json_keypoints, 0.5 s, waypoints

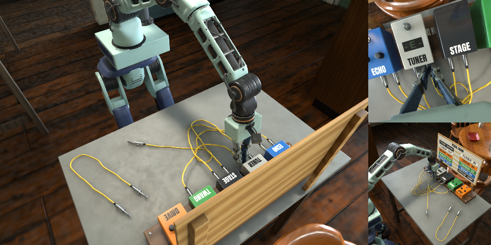R 715 65 56, 18 -1 -98, -3 -100 0, 12. Base. Camera 1004 -338 769, -56 35 -75, 55 83 -2
{"arm": {"points": [693.6, 66.1, 174.1, 715.7, 81.4, 56.0, 714.9, 49.4, 56.1]}, "base": [0.0, 0.0, 0.000]}

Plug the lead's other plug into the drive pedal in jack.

{"arm": {"points": [691.8, 66.2, 178.7, 714.9, 88.7, 60.6, 713.7, 41.0, 61.0]}, "base": [-0.2, 0.0, 0.000]}
